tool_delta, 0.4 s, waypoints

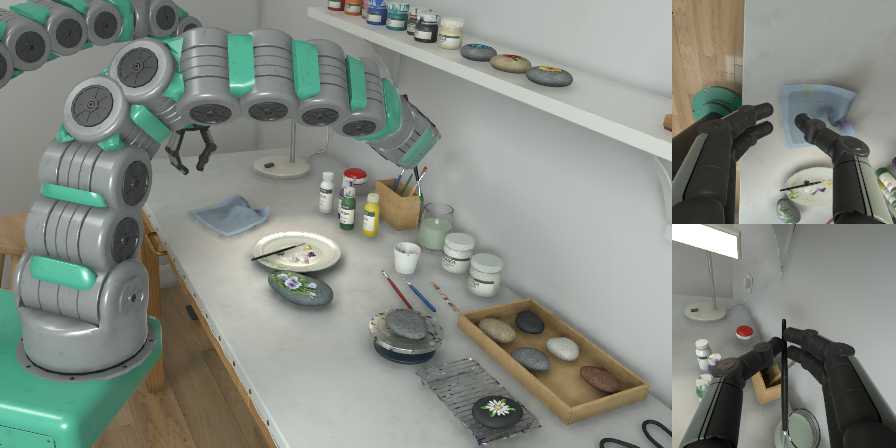R 187 445 1473, 8 23 97, 95 -32 0, 0, tips 0 -9 145, 12 8 146, -12 9 146. L -295 572 1523, -1 100 -1, 83 2 55, 23, tips 0 21 146, 12 -20 146, -12 -20 146. Camera 697, 3 42 91, 100 -7 0

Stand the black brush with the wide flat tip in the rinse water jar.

R496545510487515508500t500512494i500492497m500490496 L505521524499500487501t500500500i500500501m500500501
